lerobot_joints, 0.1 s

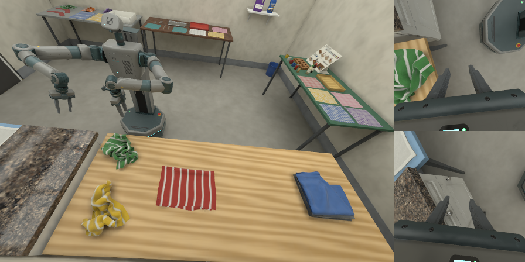R joints 108 45 -108 116 -101 89 18, 613 -292 897, 27 -26 -93, -73 57 -38, 57. L joints 93 34 -81 106 95 -100 -18, 578 142 922, 0 0 -100, -100 1 0, 53. Torso joints 586. Base. Camera 1358 667 1752, -63 4 -77, -6 99 11
{"right_j1.pos": 108.3, "right_j2.pos": 44.9, "right_j3.pos": -108.3, "right_j4.pos": 115.6, "right_j5.pos": -101.3, "right_j6.pos": 88.5, "right_j7.pos": 18.1, "right_grip.pos": 44, "left_j1.pos": 92.7, "left_j2.pos": 33.5, "left_j3.pos": -80.8, "left_j4.pos": 105.6, "left_j5.pos": 95.0, "left_j6.pos": -99.7, "left_j7.pos": -17.6, "left_grip.pos": 42, "t1.pos": 585.6, "forward.pos": 0.0, "left.pos": 0.0, "turn_left.pos": 0.0}

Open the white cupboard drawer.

{"right_j1.pos": 106.2, "right_j2.pos": 47.4, "right_j3.pos": -106.4, "right_j4.pos": 117.8, "right_j5.pos": -105.4, "right_j6.pos": 84.0, "right_j7.pos": 28.2, "right_grip.pos": 44, "left_j1.pos": 92.7, "left_j2.pos": 33.5, "left_j3.pos": -80.8, "left_j4.pos": 105.6, "left_j5.pos": 94.9, "left_j6.pos": -99.7, "left_j7.pos": -17.6, "left_grip.pos": 42, "t1.pos": 585.6, "forward.pos": 0.0, "left.pos": 0.0, "turn_left.pos": 0.0}
